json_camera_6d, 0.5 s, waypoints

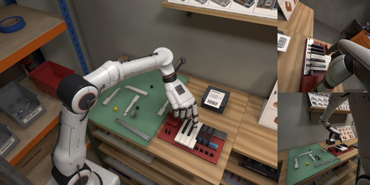R 215 102 1011, 10 69 72, 54 57 -62, 99, tips 21 -15 175, 22 148 176, 9 62 105, -14 57 94, -30 55 84. Base. Camera 1801, -9 -69 -71
{"arm": {"position": [0.215, 0.102, 1.011], "rotation": [0.835, -0.449, 0.318, 0.541, 0.571, -0.618], "gripper": 0.099, "thumb": [0.021, -0.015, 0.175], "index": [0.022, 0.148, 0.176], "middle": [0.009, 0.062, 0.105], "ring": [-0.014, 0.057, 0.094], "little": [-0.030, 0.055, 0.084]}, "base": [0.000, 0.000, 0.000]}

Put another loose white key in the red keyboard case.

{"arm": {"position": [0.190, 0.073, 1.040], "rotation": [0.372, -0.700, 0.610, 0.923, 0.210, -0.322], "gripper": 0.099, "thumb": [0.021, -0.015, 0.176], "index": [0.022, 0.149, 0.176], "middle": [0.009, 0.062, 0.105], "ring": [-0.014, 0.058, 0.094], "little": [-0.030, 0.055, 0.084]}, "base": [0.000, 0.000, 0.000]}
